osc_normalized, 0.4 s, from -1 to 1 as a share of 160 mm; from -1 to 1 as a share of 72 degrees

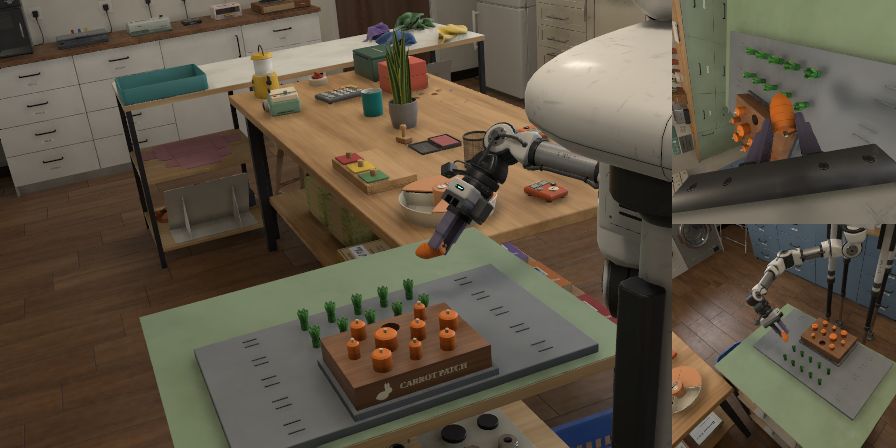R 803 -101 147, 6 69 -72, 34 -69 -64, 30. Base. Camera -287 671 784, 82 -42 -39, -50 -86 -12

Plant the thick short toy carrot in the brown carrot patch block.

[-0.225, 0.482, 0.001, 0.017, 0.498, -0.451, 0.56, 0.000, 0.000, 0.000]
